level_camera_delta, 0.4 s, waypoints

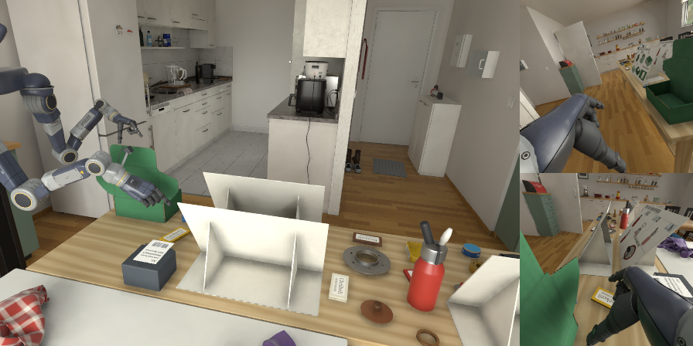R -366 550 1099, 27 84 46, 89 -4 -45, 72, tips 15 -12 123, 15 106 124, 6 44 75, -10 40 66, -21 39 60. L -640 461 1614, 29 86 -42, -95 32 1, 72, tips 15 12 123, 15 -106 124, 6 -44 75, -10 -40 66, -21 -39 60. Base. Camera 687, 1 36 93, 100 -3 0

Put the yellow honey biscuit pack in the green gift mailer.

R532558420507514501499t500500500i500500500m500500499r500500500l500500500 L500500500500500500499t500500500i500500500m500500500r500500500l500500500 B500500500
